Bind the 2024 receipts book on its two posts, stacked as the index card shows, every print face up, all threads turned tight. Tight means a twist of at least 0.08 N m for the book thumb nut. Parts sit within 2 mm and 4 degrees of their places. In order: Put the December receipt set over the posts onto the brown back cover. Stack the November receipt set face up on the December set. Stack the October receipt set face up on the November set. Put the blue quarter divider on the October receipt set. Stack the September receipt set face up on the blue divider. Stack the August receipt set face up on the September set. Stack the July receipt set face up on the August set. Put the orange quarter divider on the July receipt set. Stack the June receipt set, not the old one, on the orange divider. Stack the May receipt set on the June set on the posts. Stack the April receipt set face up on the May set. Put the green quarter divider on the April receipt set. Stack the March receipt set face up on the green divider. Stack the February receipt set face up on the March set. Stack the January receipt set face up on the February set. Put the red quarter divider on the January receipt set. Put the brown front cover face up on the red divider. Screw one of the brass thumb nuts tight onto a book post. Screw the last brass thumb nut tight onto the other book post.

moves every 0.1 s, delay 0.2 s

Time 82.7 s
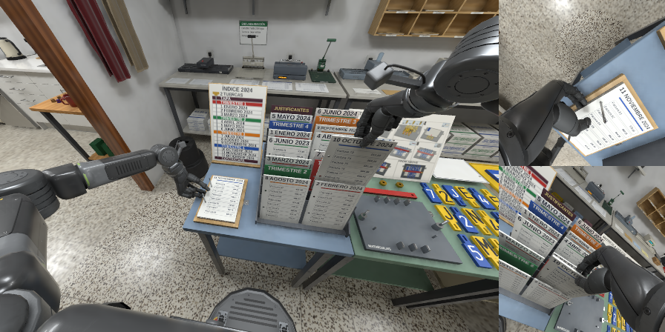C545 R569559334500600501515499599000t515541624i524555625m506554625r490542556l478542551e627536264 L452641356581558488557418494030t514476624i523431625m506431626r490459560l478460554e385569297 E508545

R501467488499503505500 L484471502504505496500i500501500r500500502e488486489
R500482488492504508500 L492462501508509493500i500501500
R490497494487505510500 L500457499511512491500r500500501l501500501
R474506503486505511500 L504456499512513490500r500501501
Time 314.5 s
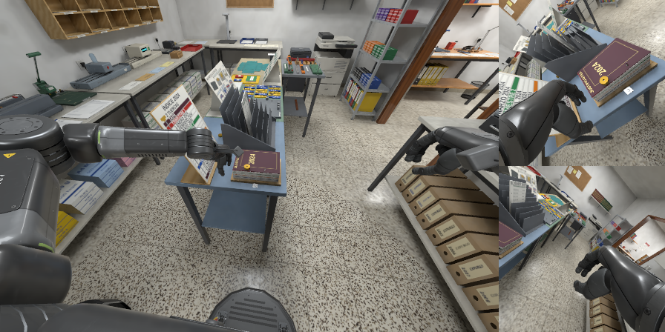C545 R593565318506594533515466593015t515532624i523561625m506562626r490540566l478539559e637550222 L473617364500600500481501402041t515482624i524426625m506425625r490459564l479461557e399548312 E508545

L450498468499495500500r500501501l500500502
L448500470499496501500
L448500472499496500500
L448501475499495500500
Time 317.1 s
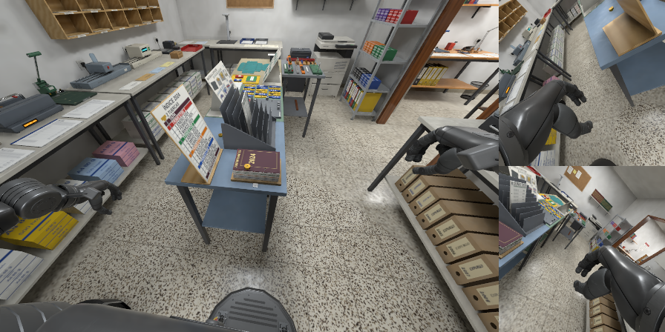C545 R593564318506594534515466593015t515532624i523561625m506562626r490540566l478539559e637550222 L381625330500600500511500401041t515482624i524426625m506425625r490460566l478461560e364559232 E508545

hold
B500501499
B500504496
B500510490
B499517483
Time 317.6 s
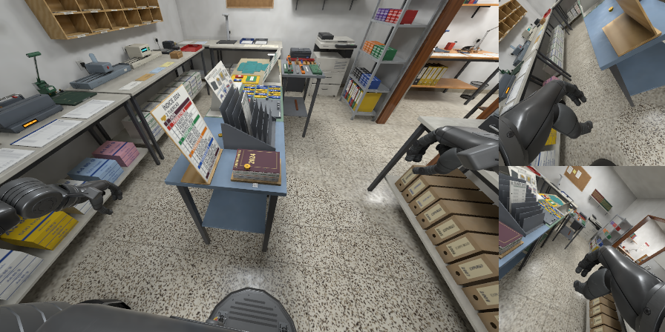C545 R593564318506594534515466593015t515532624i523561625m506562626r490540566l478539559e637550223 L381625330500600500511500401041t515482624i524426625m506425625r490460566l478461560e364559232 E508545

B499524477
B499530471
B500536465
B500542459
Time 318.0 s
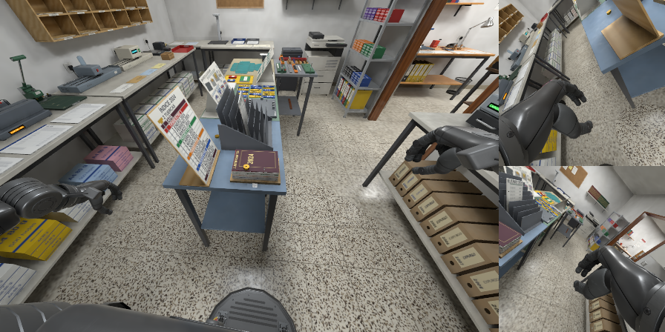C545 R592564318506594534515466593015t515532624i523561625m506562626r490540566l478539559e638550224 L381624330500600500511500401041t515482624i524426625m506425625r490460566l478461560e364559230 E508545

B500546455
B499551450
B500555446
B500559442
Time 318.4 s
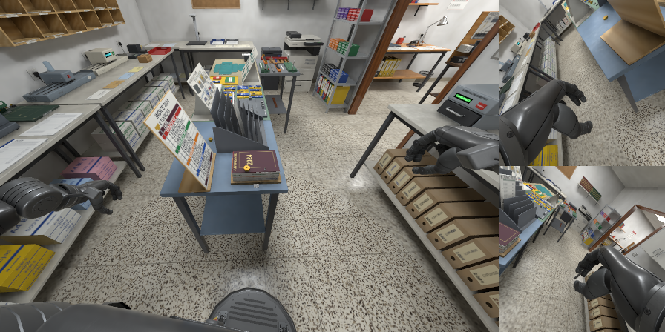C545 R593564318506594534515466593015t515532624i523561625m506562626r490540566l478539559e636550223 L381625330500600500511500401041t515482624i524426625m506425625r490460566l478461560e363559232 E508545

B501561440
B501563438
B501564437
B500567435
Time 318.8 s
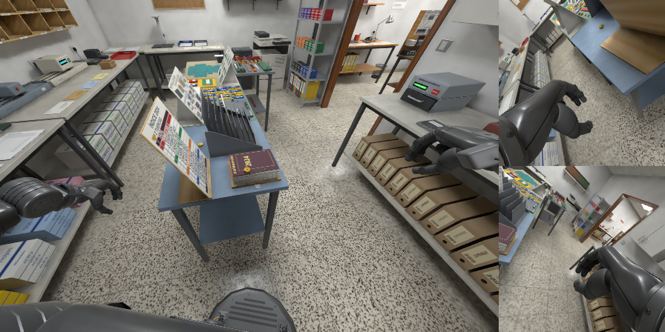C544 R593564319506594534515466593015t515532624i523561625m506562626r490540566l478539559e640550226 L382625330500600500511500401041t515482624i524426625m506425625r490460566l478461560e367559229 E508545

B500566435
L500500501 B501566435
B501563438
B501562439
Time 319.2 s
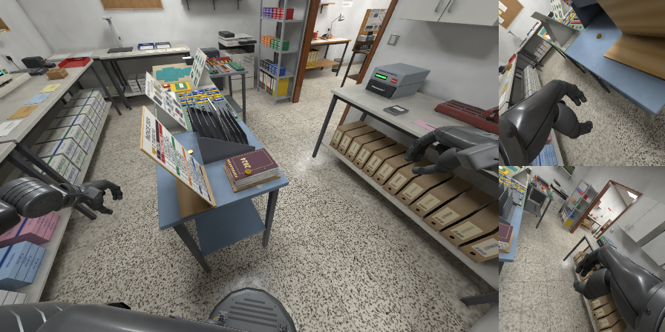C544 R593564318506594534515466593015t515532624i523561625m506562626r490540566l478539559e641550226 L382625330500600500511500401041t515482624i524426625m506425625r490460566l478461560e368559229 E508545

B500559442
B500556445
B500552449
B500549452
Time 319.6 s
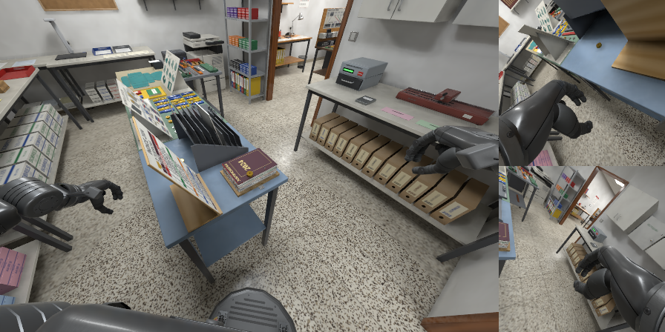C545 R593564318506594534515466593015t515532624i523561625m506562626r490540566l478539559e641550225 L382625330500600500511500401041t515482624i524426625m506425625r490460566l478461560e367559230 E508545

B500543458
B499537463
B499532469
B499526474
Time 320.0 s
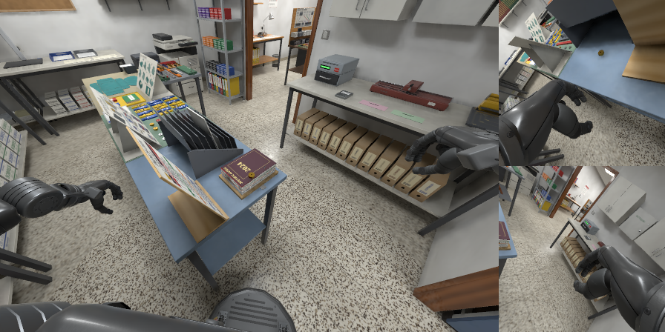C545 R593564318506594534515466593015t515532624i523561625m506562626r490540566l478539559e638550223 L382625330500600500511500401041t515482624i524426625m506425625r490460566l478461560e365559233 E508545

B500519481
B500512487
B500506494
hold
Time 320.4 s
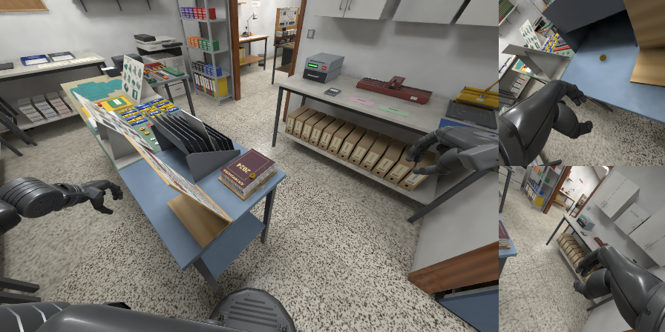C545 R593564318506594534515466593015t515532624i523561625m506562626r490540566l478539559e639551223 L382625330500600500511500401041t515482624i524426625m506425625r490460566l478461560e366559231 E508545

hold
hold
hold
hold
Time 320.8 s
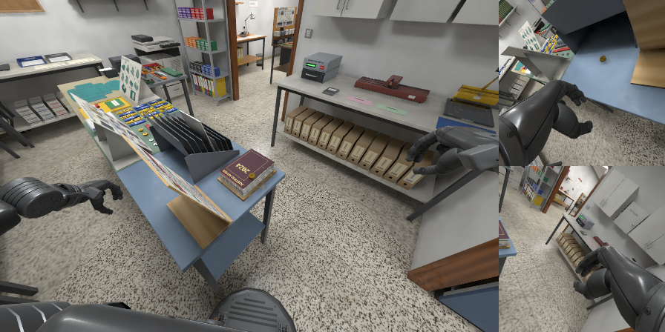C545 R593564318506594534515466593015t515532624i523561625m506562626r490540566l478539559e637551222 L382625330500600500511500401041t515482624i524426625m506425625r490460566l478461560e364559232 E508545

hold
hold
hold
L504500510500505500500
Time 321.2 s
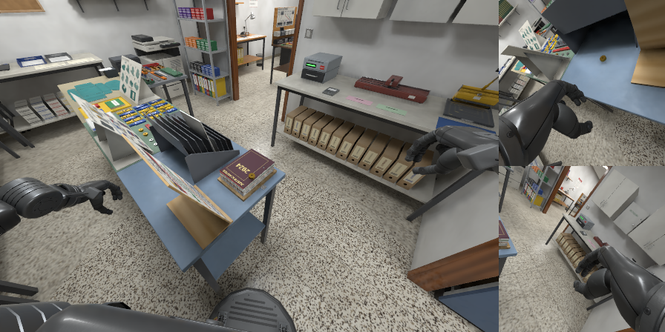C545 R593564318506594534515466593015t515532624i523561625m506562626r490540566l478539559e637550222 L381625330500600500511500401041t515482624i524426625m506425625r490460566l478461560e364559232 E508545

L507502519500510500500
L510503529500515500500
L512505535500518500500
L514505540500520500500
